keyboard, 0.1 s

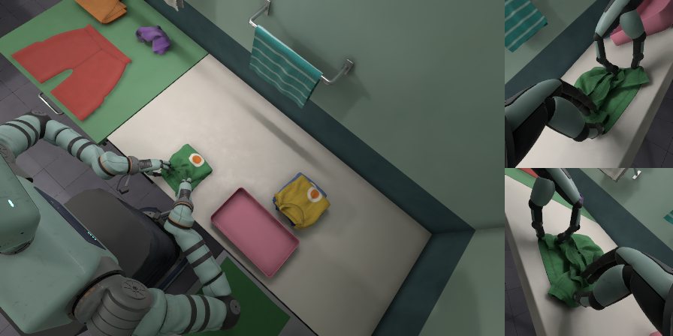R -153 1007 236, -8 96 26, 16 -24 96, 22, tips 13 22 104, 18 57 105, 3 57 105. L -238 1008 299, 27 96 -1, -89 25 -39, 22, tips 13 -22 104, 18 -57 105, 3 -57 105. Base. Camera 1037, 9 95 31, 100 -10 0

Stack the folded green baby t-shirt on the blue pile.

R> a2 s3 k1 x6 thumb 1 6 -1 index 0 -4 -1 middle 0 -3 -1 L> a3 s3 j1
